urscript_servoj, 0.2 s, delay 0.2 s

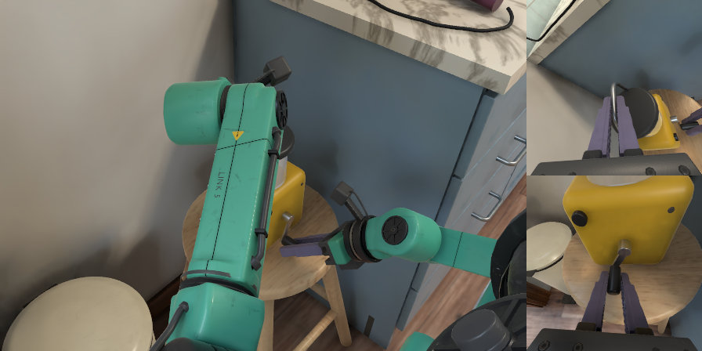R joints -23 -3 5 85 -137 17 -37, 432 -143 477, 76 13 -64, 0 -98 -20, 19. L joints 36 10 -54 93 48 -51 129, 520 -155 716, 31 -78 -55, -87 0 -50, 8. Torso joints 567. Camera 113 305 1165, 48 -55 -69, -74 -67 2
servoj([-0.3945, -0.0498, 0.0936, 1.4761, -2.3917, 0.3033, -0.6525]) # right
rq_move(195) # right
servoj([0.6326, 0.1694, -0.9349, 1.6156, 0.8397, -0.8833, 2.2523]) # left
rq_move(231) # left
set_torso([0.567])

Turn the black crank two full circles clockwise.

servoj([-0.4584, -0.1830, 0.1300, 1.7068, -2.6433, 0.4567, -0.5169]) # right
rq_move(201) # right
servoj([0.6335, 0.1610, -0.9415, 1.5898, 0.8402, -0.8806, 2.2486]) # left
rq_move(255) # left
